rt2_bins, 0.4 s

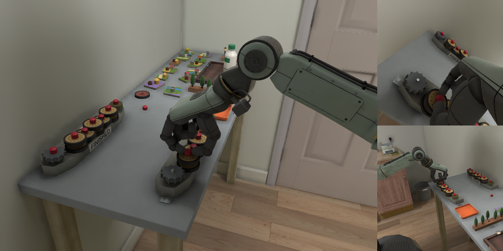R 507 105 797, 0 0 -100, 95 31 0, 6, tips 22 38 129, 24 71 131, 8 54 76, -13 52 68. Base. Camera 185 562 1198, 50 -70 -51, -80 -59 3

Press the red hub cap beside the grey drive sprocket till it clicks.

0 124 126 137 128 128 128 233 128 126 128 127 131 128 128 127 134 128 126 133 128 128 128
